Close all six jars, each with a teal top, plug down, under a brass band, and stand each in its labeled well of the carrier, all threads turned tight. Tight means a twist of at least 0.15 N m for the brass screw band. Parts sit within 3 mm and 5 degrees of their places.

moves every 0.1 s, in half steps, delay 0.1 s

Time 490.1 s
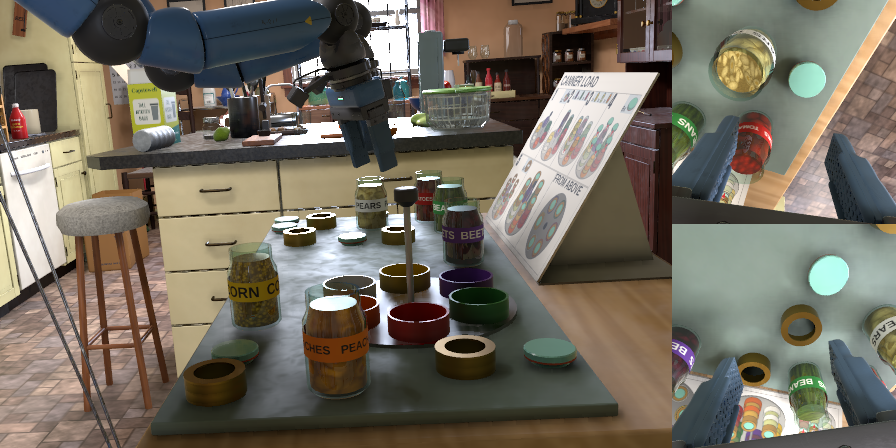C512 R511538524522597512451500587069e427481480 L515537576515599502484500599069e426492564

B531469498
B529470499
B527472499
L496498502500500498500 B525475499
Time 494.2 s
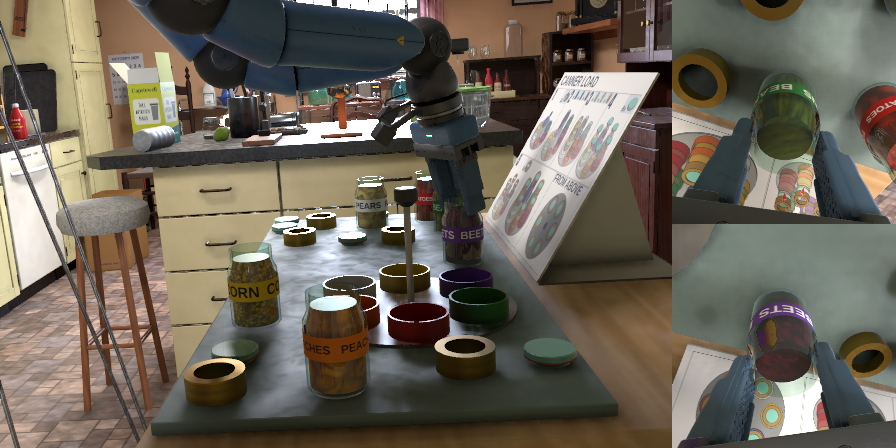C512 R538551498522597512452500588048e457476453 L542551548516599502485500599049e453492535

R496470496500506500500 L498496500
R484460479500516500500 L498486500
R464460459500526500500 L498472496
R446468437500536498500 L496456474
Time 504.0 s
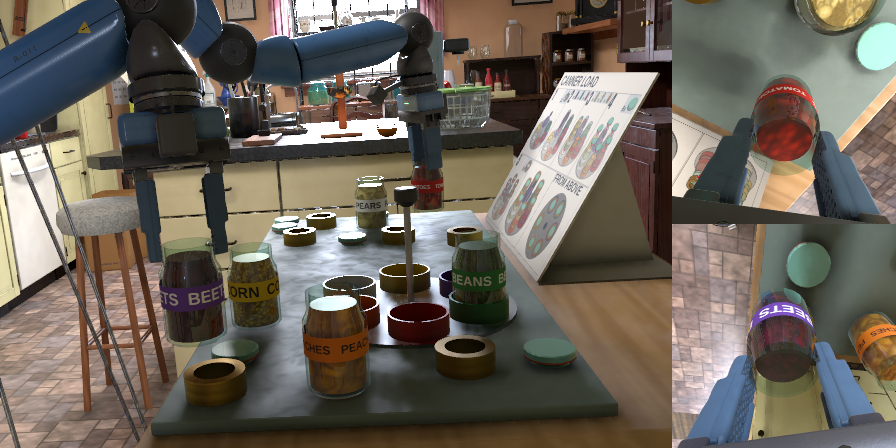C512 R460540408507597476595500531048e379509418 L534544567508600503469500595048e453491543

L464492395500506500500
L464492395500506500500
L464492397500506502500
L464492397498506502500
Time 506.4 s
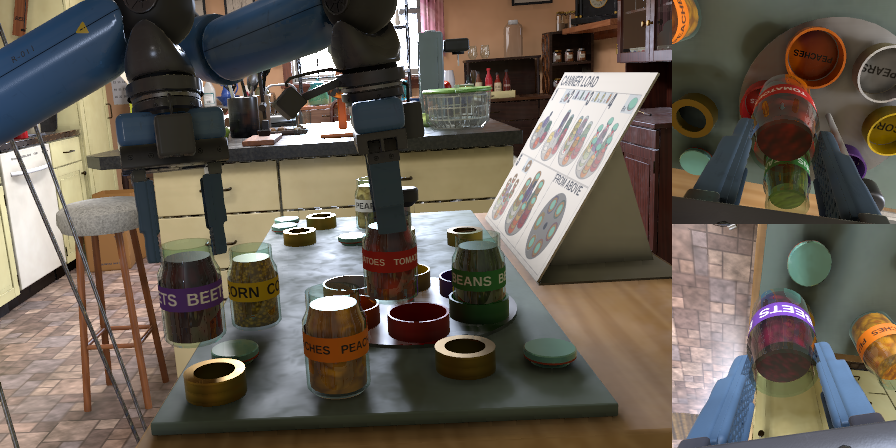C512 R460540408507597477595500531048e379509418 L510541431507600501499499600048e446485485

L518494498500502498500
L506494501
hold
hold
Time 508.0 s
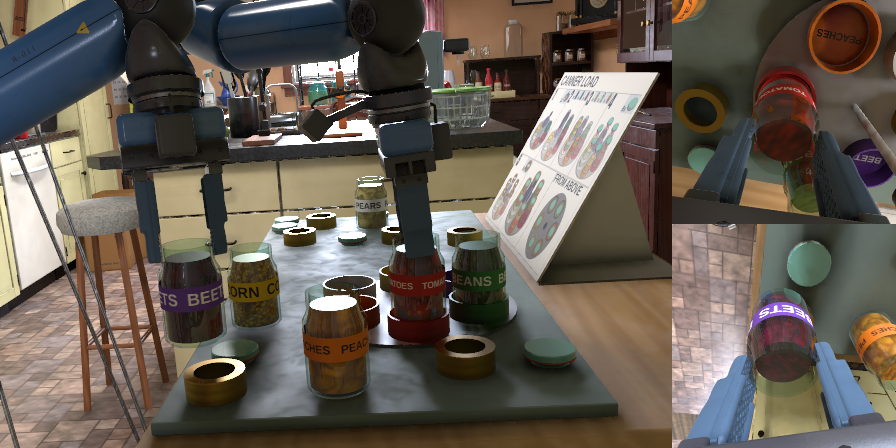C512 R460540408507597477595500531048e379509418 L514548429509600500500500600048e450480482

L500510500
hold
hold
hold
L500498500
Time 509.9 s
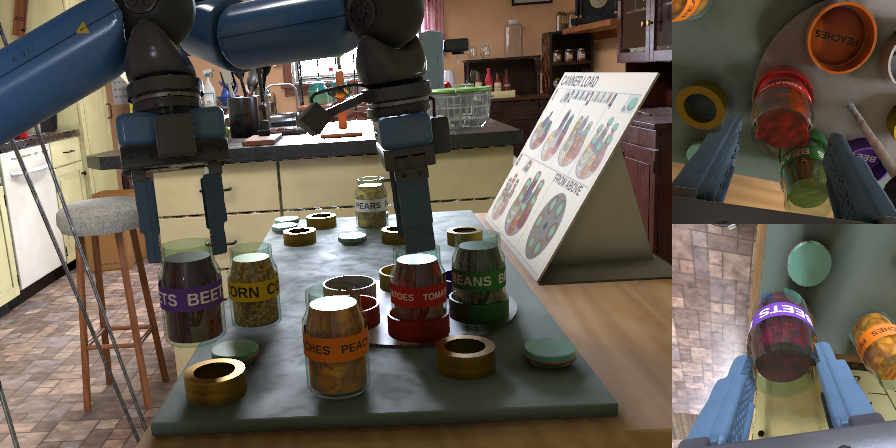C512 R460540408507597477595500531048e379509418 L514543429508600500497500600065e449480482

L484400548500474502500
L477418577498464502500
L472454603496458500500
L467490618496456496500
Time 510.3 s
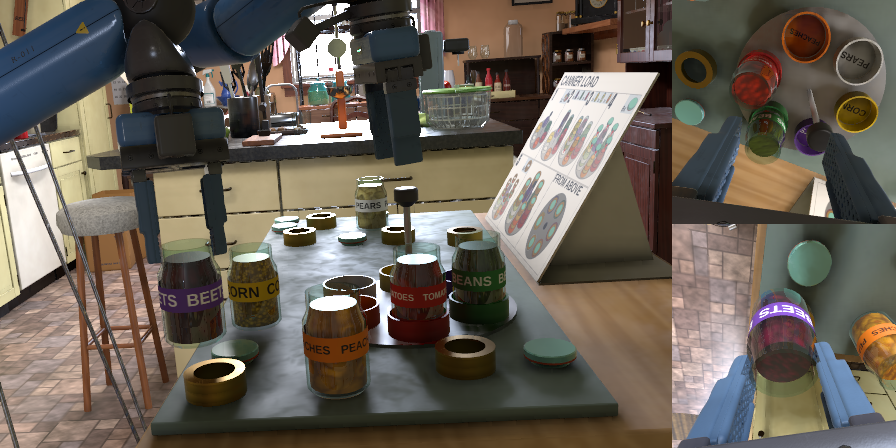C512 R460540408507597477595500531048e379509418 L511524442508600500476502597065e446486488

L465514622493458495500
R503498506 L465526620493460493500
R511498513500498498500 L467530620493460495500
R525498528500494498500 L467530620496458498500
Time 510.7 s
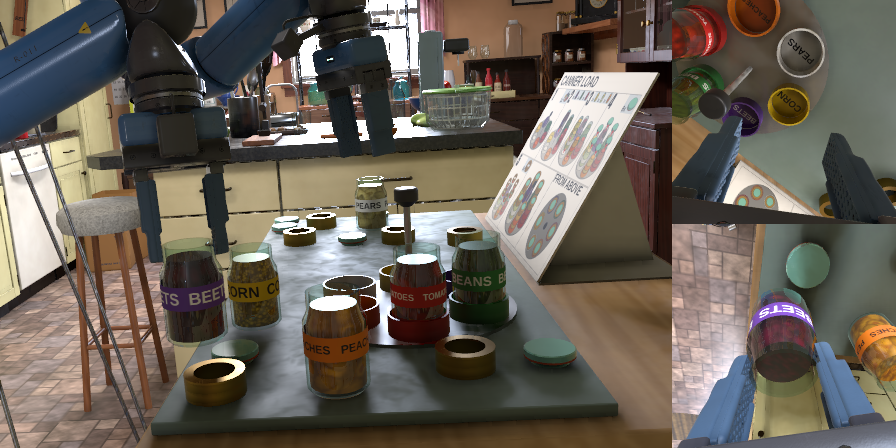C512 R460540409508597477595500531048e380509418 L503527468513599498447509585065e435500504

R543498548500492500500 L465530620498458500500
R556498565500490500500 L465532622498458502500
R565496576500488500500 L465532622498460504500
R568494584500486500500 L465530622501460506500
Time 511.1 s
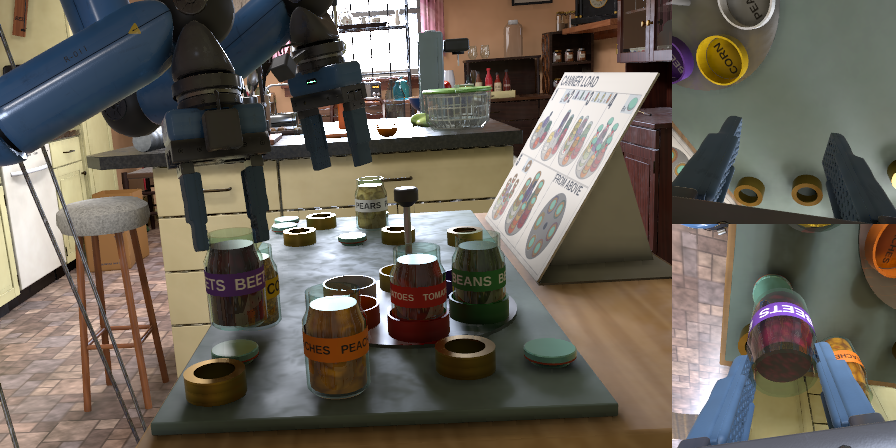C512 R470540420510597477593500537048e389510418 L496533494513599499424511564065e421507518

R568492586500486500500 L463530622501460508500
R566492584502486500500 L461532620501458508500
R568494584502486500500 L461530620501458510500
R570494582502486498500 L463530620501460510500
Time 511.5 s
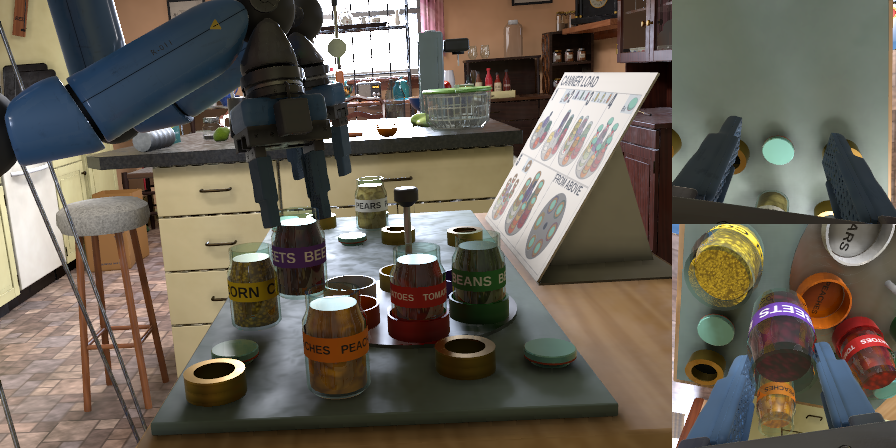C512 R485540439511597478588501547048e406509423 L488540520508600502408506538065e410509525

R572494580502486498500 L463530620499460510500
R574498577500486500500 L463530620499460508500
R579500575500486500500 L463532620500460504500
R584500564502486500500 L463532620500458502500
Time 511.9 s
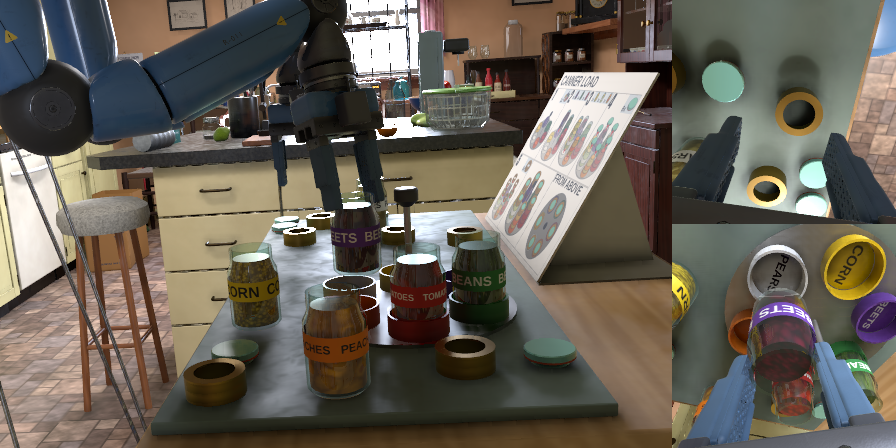C512 R502540456513597479583501556048e423505433 L480546546501600501400501509065e405510528

R593502545502484498500 L463530620500458502500
R596502521500484498500 L465528618500460500500
R594500491500486500500 L468528611500462500500
R578496475502488500500 L473524593500468500500
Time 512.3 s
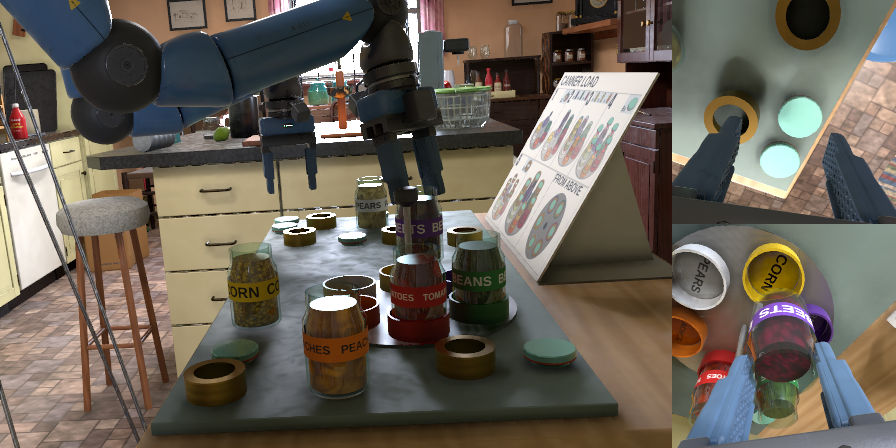C512 R522540465516597480576501565048e439495441 L472552572500600499402500478065e405510530

R554496473502492498500 L480516566502478500500
R528496479500496498500 L486508540502486500500
R509496489
R502496496 L498500504
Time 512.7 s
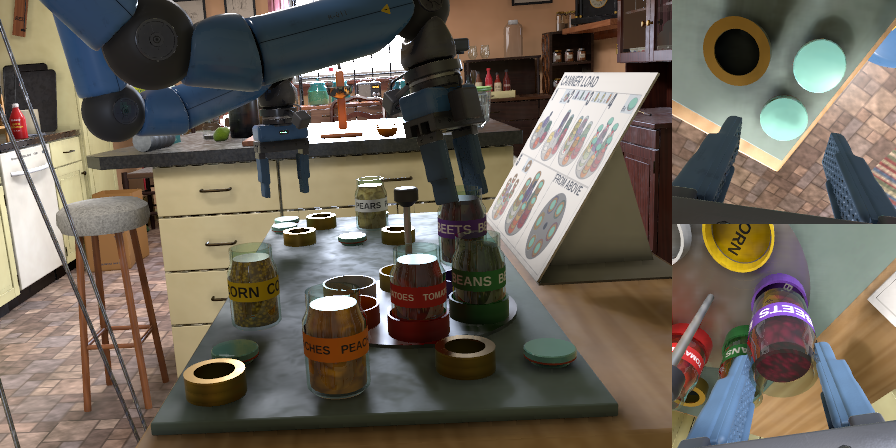C512 R532540460517597482573500569048e448490441 L469555584500600499407500464065e407509534

hold
L500500502
hold
hold
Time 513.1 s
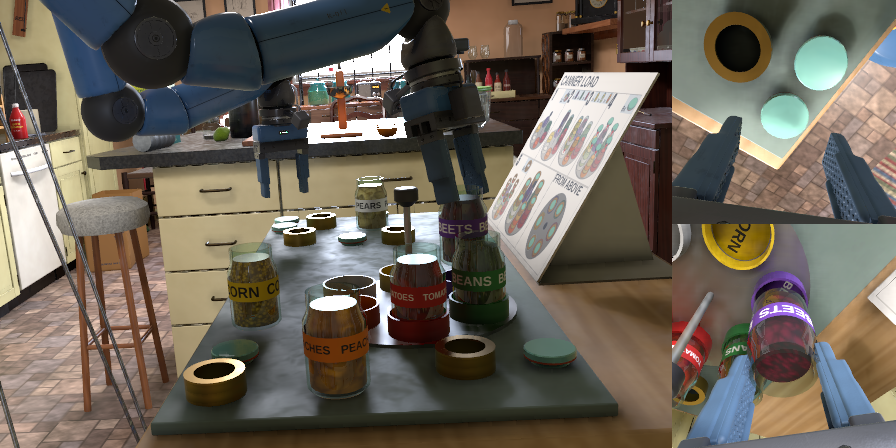C512 R532540460517597482573500569048e448489441 L469556584500600500407500464065e407509534

R500498498
hold
hold
hold
R500508500 L498512500500500502500
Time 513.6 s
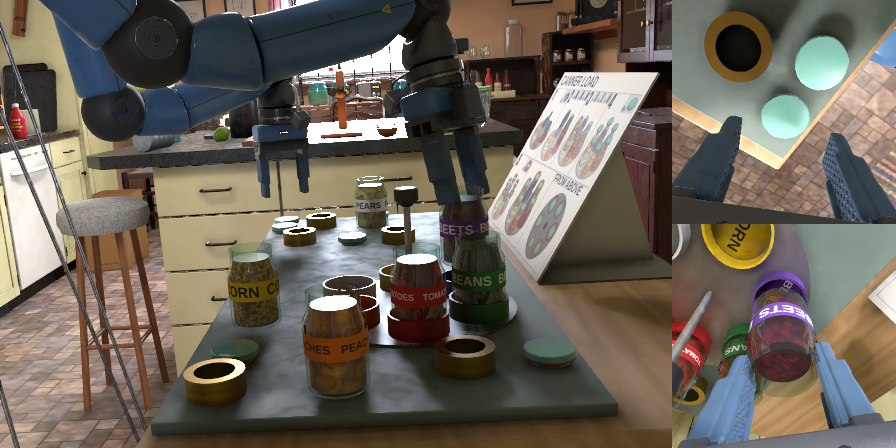C512 R532540460517597482573500569048e448489440 L469555584500600500407500464065e408509534

R500520498 L496526500
R500530498 L496542500
R500534500 L498550500
R498530500 L498544500
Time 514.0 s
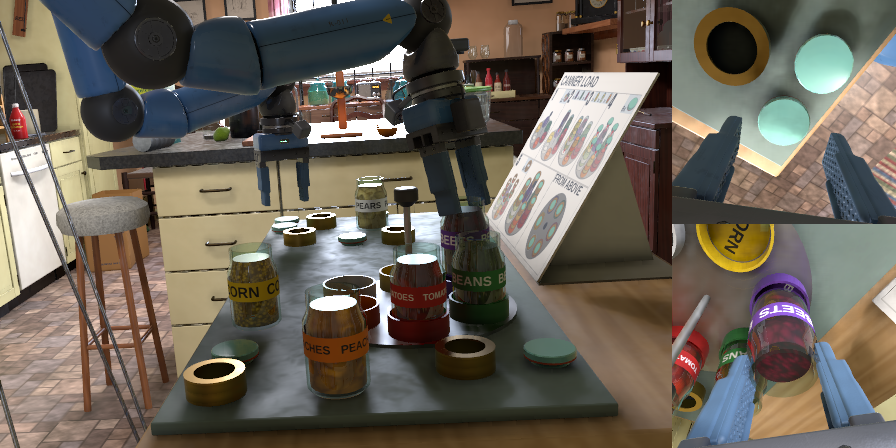C512 R533545459517597482573500569048e448490440 L468561584499600500407499464065e407509533

R498522500 L498530500
R498510500 L498518500
L500508500
R498502500500498500500 L500502500
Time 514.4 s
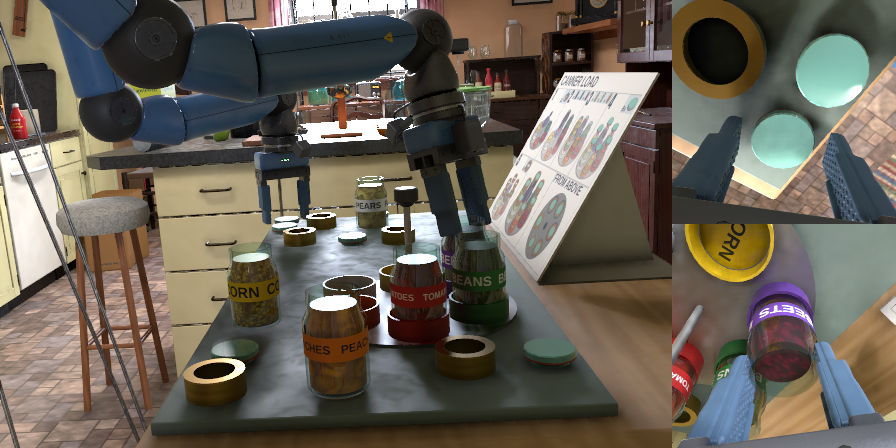C512 R533550459517597482573500569048e448490440 L468569584499600500407499464065e407509533

hold
hold
R500498500
hold
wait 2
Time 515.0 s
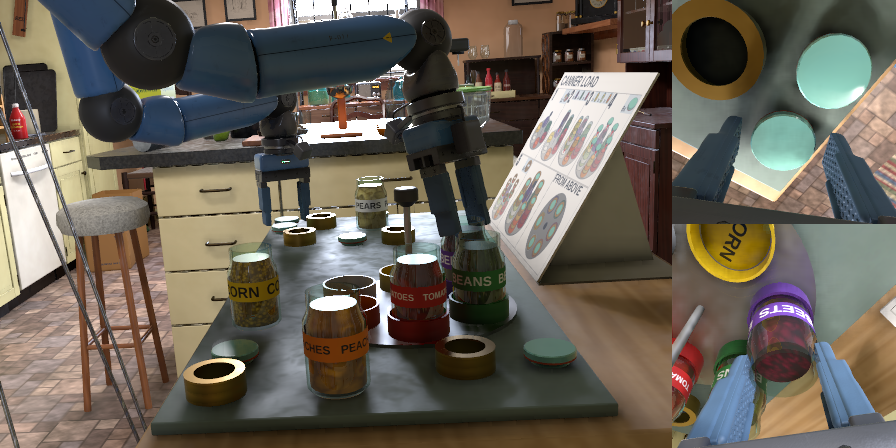C512 R533550460517597482572500569048e448490440 L468569584500600500407499464065e407509533

hold
hold
hold
hold
R500500500500500500517 L500500500500500500477
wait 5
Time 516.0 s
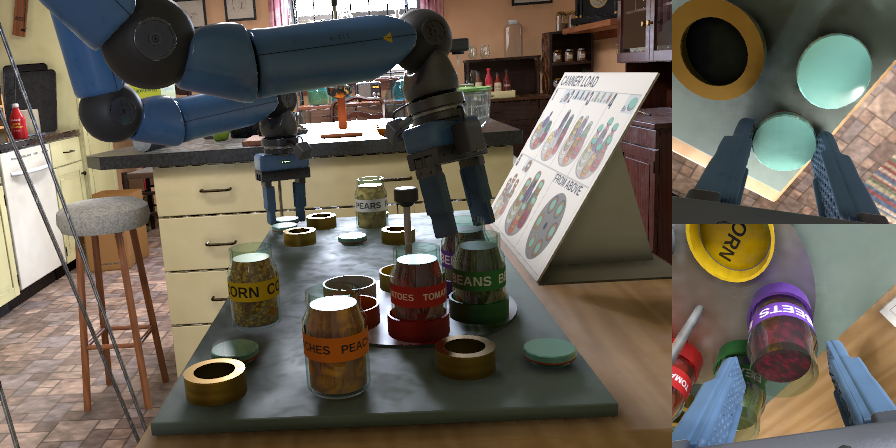C512 R533550460517597482572500569065e448490440 L468569584499600500407499464047e407509533

R498496500 L500496500
R498484500500498500500 L500482500500502500500
R494468503500494502504 L503466492500504500500
R471452517502482502500 L517452466500508500500
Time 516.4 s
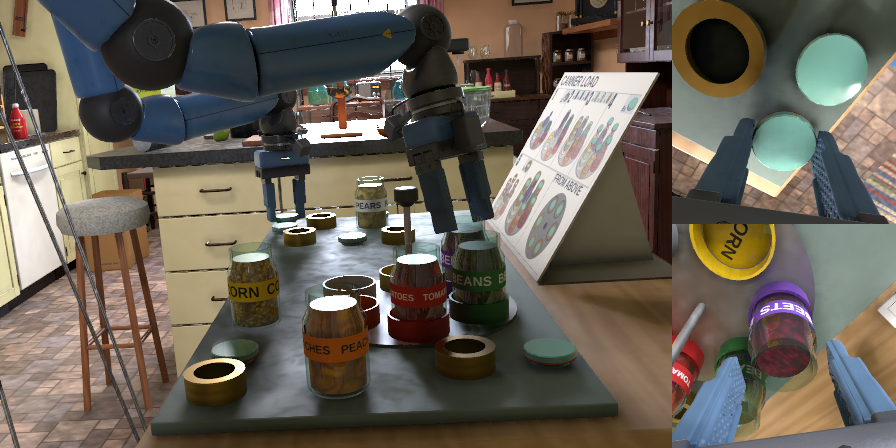C512 R532548460518597482571500570065e448490440 L468566584500600500406500465047e407509533

R445444535504468504500 L530442439500514500500
R420444546505458506500 L540436418500520500500
R406450545503452506500 L546436409500522500500
R392464526503446508500 L547440407498520500500
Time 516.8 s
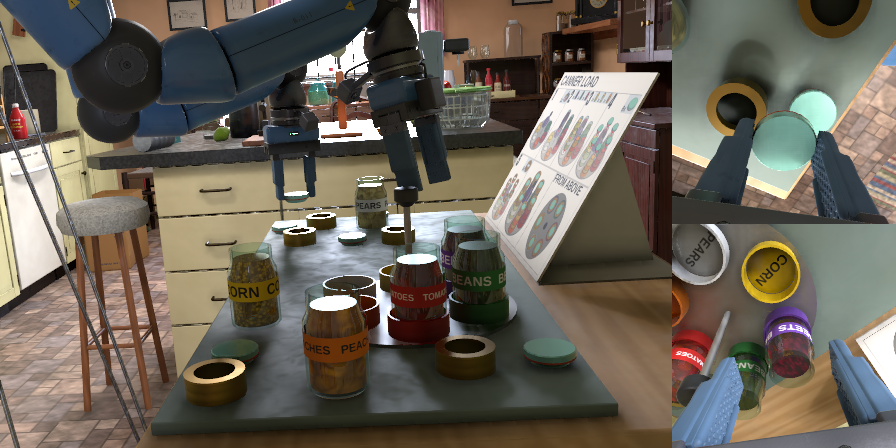C512 R519536467519598490551499586069e440495440 L475554570500600501403500476047e407510531

R385478499503442510500 L549442405498520498500
R388496466501444510500 L553448403499522494500
R394510444501448510500 L555458398501522490500
R399518431501450508500 L556470394501522490500
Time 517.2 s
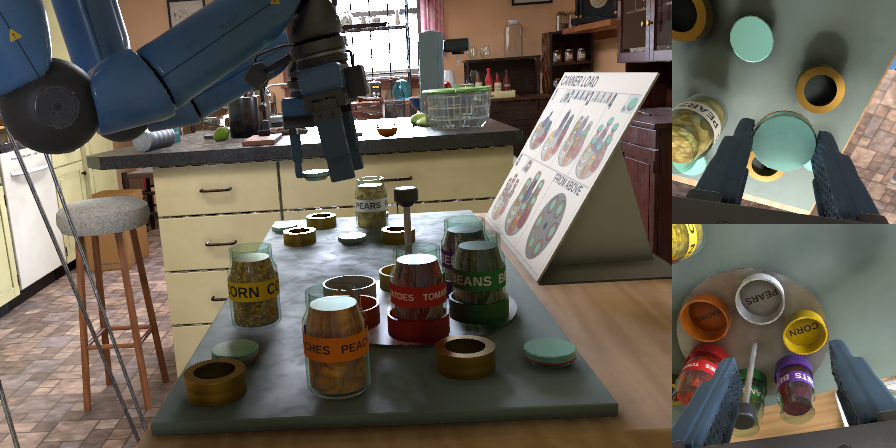C512 R495532465516599498511500599069e423504434 L487542549503600501400503492047e411509530

R403520429500452504500 L556482392499522494500
R409518434498454504500 L556492392498522500500
R420516443498460504500 L556498392496522504500
R444512459498472504500 L556500392499522506500
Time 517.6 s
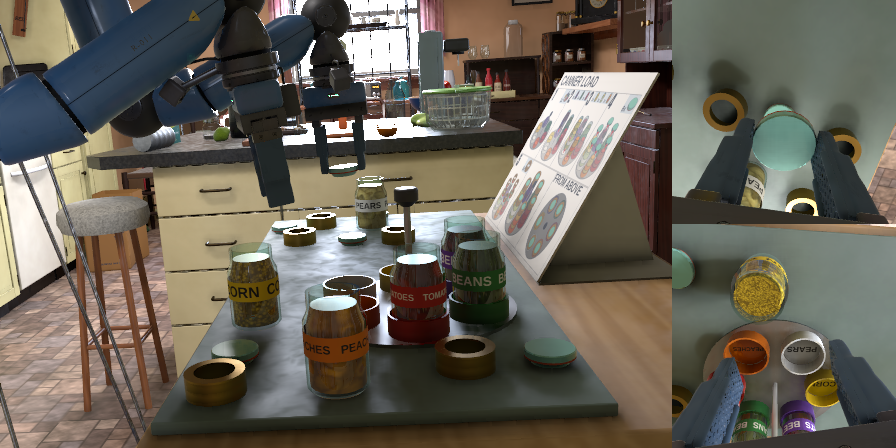C512 R475536450512599504476499597069e402510422 L498539525505600501400505509047e419508527

R467508475498484504500 L556500392499520506500
R485504487498492502500 L558500390499520506500
L558500390498522504500
L556500390500522502500
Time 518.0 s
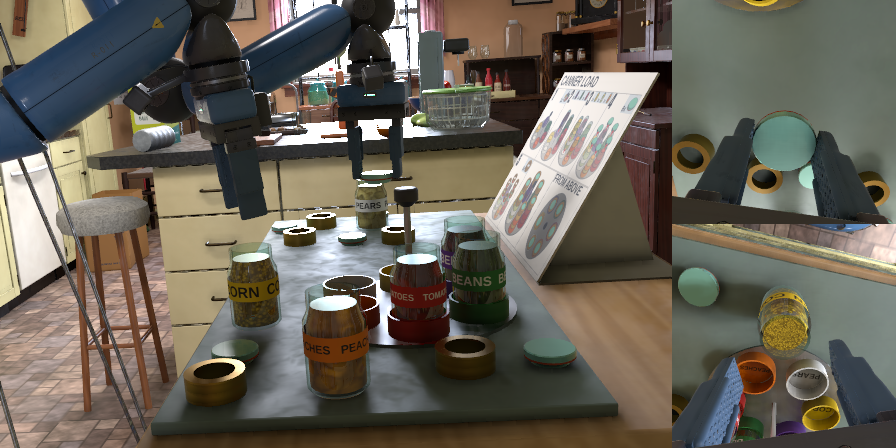C512 R469537445510599504465500594069e393510418 L511539502500600500403500524047e434503520

L556498392500522500500
L558498392498522498500
L556498392498520498500
L553498399498520498500
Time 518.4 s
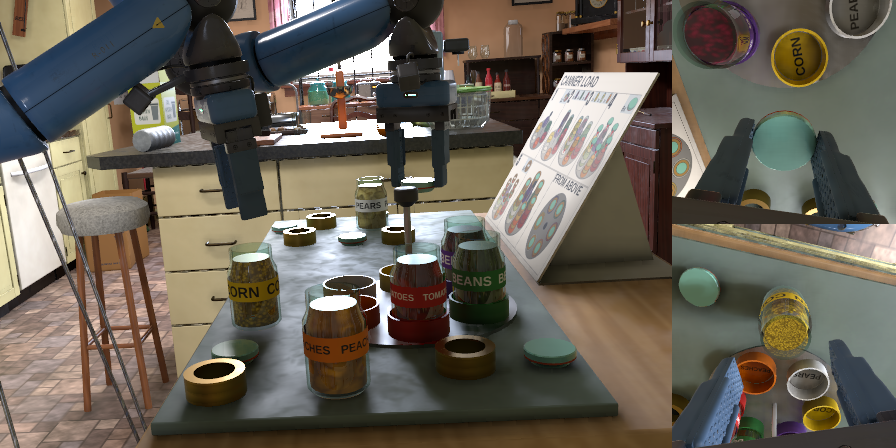C512 R469537445510599504465500594069e393510418 L523539478499600501408499540047e448493508

L548498409498518498500
L534498435498512498500
L520498462500508498500
L510500483
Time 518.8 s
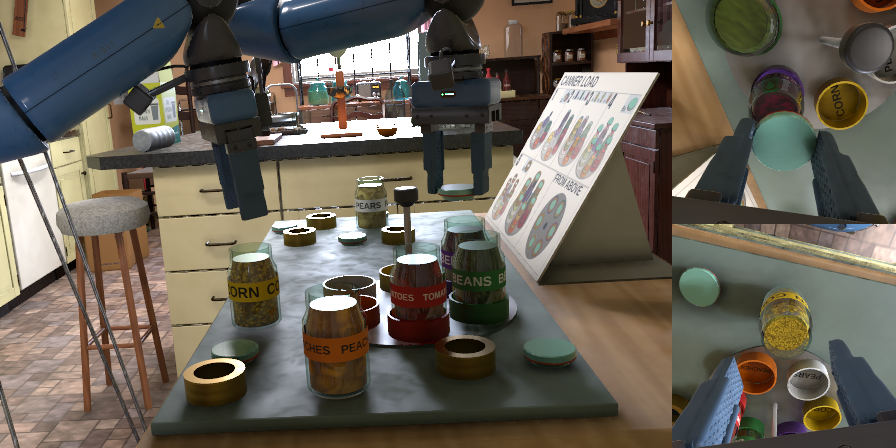C512 R469537445510599504465500594069e393510418 L531539461499600500413499550047e459480497

hold
hold
hold
R500512500498502504500 L500508502
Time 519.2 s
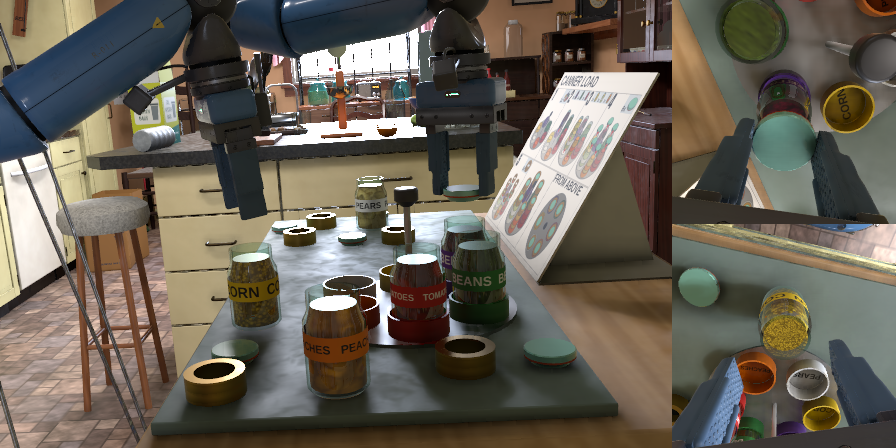C512 R469537446510599504465500594069e393510418 L532539460500600500414500551047e461478496

R498528502497502506500 L500518502
R500542504 L500526502
R500550504 L500528502498500500500
R500546502 L500524502
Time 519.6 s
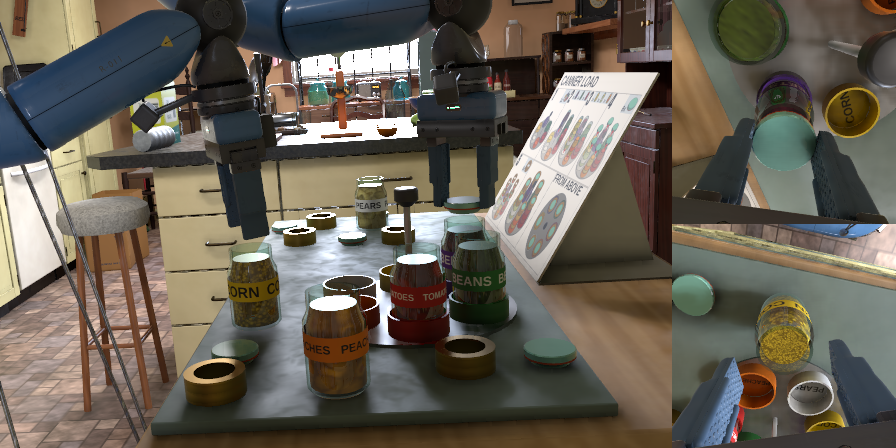C512 R469544446507600502466500594069e393510418 L532543460500600500414500551047e461478496

R500532500 L500518500
R500518500 L500508500
R500508500
hold
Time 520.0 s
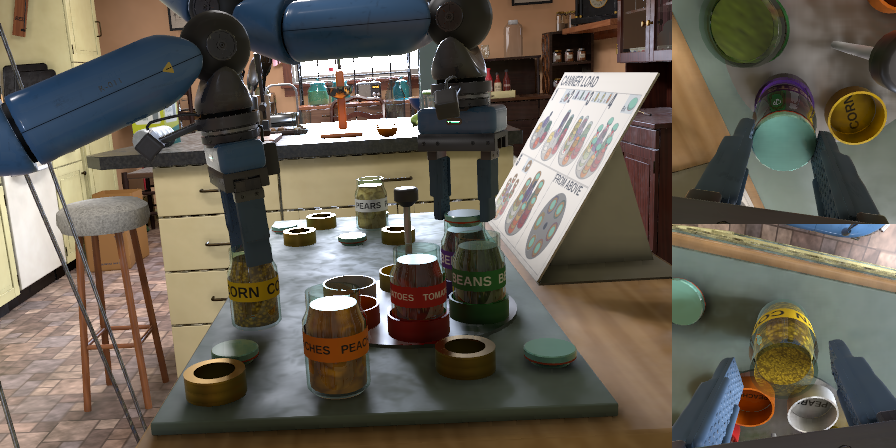C512 R469551446507600502466500594069e392510418 L532547460500600500414500551047e461477496

hold
R500500500500500500471 L498500500500500500518
hold
hold
L500500500
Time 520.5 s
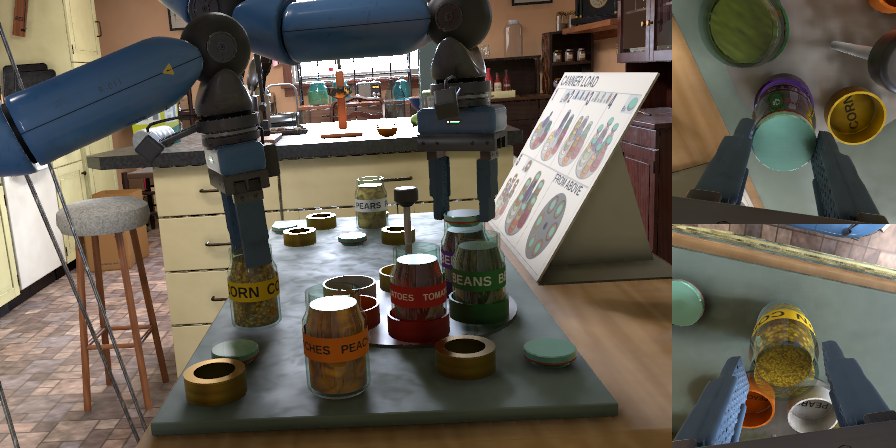C512 R469551446507600502466500594052e391510418 L532547460500600500414500551047e461478496

hold
hold
R500500500500500500491 L500496500
L500482500
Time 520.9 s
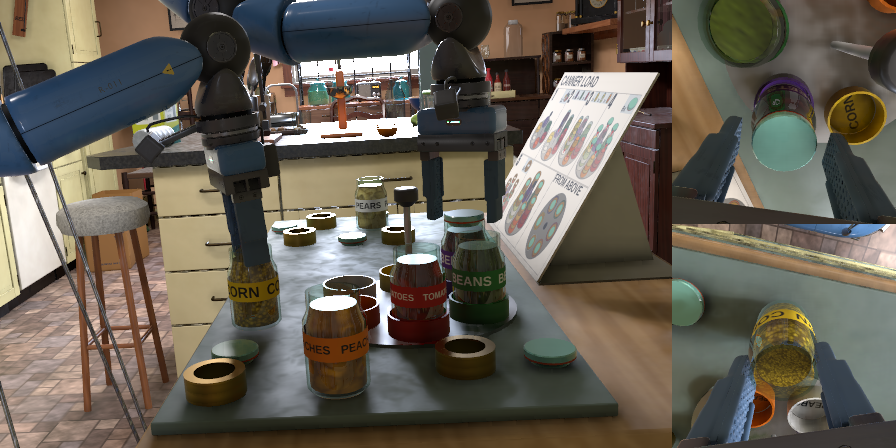C512 R469551446507600502466500594048e391510418 L532547460500600500414500551065e461478496

R500498500 L498466504500502500504
R500488500 L494446527502508500500
R504474502 L487436555502514500500
R521460512500498500500 L478458588502520500500
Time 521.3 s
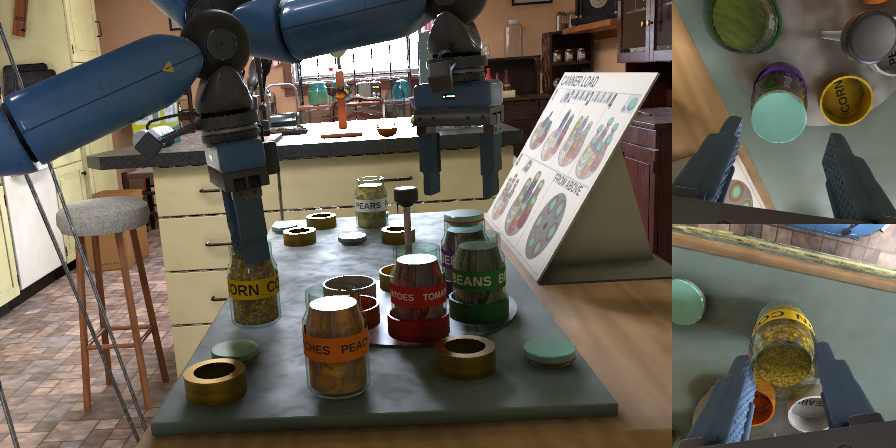C512 R469549446507600502466500594048e392510418 L532537464500600500416500554068e460480497

R540454524 L473488615502522500500
R564466538500498500500 L470504625502522500500
R581480547500496500500 L470506627502524500500
R589488548 L472508627504524498500
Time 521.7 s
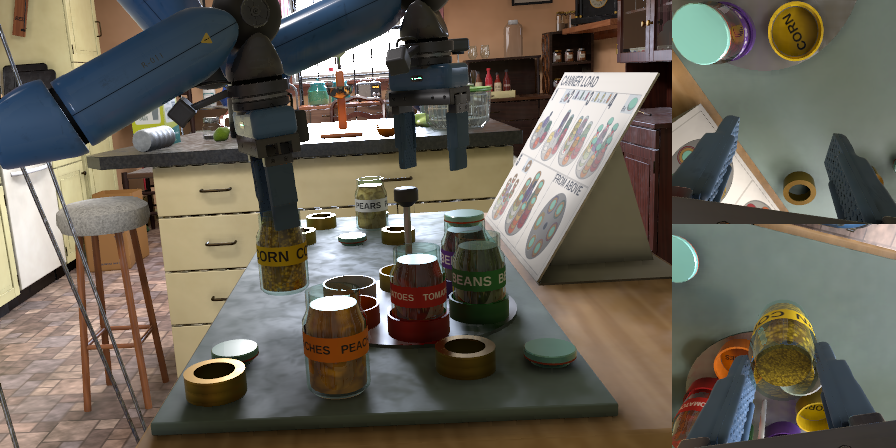C512 R480542452507600502465500594048e403510422 L525534488501600501426501567069e451491509

R589490546502498498500 L472508625504522498500
R589492546502496498500 L469506623504522500500
R587492546 L468504624504524500500
R579494545500496498500 L470504625502524498500
